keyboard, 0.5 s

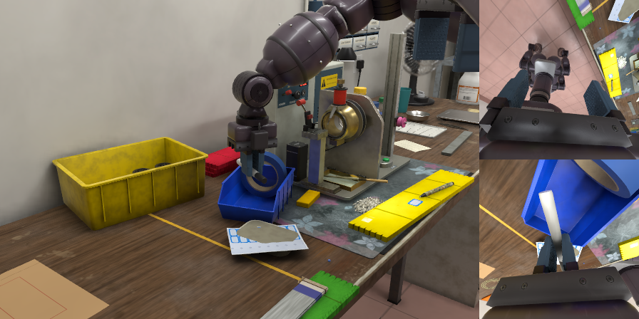R 25 350 926, 0 100 -1, 93 1 37, 13. L 248 65 548, 0 100 0, -6 0 100, 94. Camera 468, 0 34 94, 100 0 0

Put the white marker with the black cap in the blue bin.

R> d2 w6 e2 x12
